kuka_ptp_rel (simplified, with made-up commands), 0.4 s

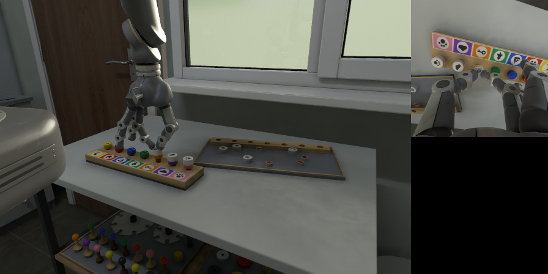R joints 24 33 23 121 -34 35 -78, 511 -31 83, 0 0 -100, 6 100 0, 4, tips 0 -15 175, 30 95 176, 0 12 178, -30 95 176. Torso joints 768. Base. Camera -116 -360 351, 90 27 -35, 28 -96 -2

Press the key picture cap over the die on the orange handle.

PTP_REL {A1 -0.50, A2 0.88, A3 -0.59, A4 -0.06, A5 -0.38, A6 -0.97, A7 0.80}
GRIP(0.0)
SET_thumb({thumb_x 0.0, thumb_y -28.5, thumb_z 17.3})
SET_index({index_x 0.0, index_y 20.4, index_z -11.5})
SET_middle({middle_x 0.0, middle_y 40.2, middle_z 29.4})
SET_ring({ring_x 0.0, ring_y 19.8, ring_z -11.2})
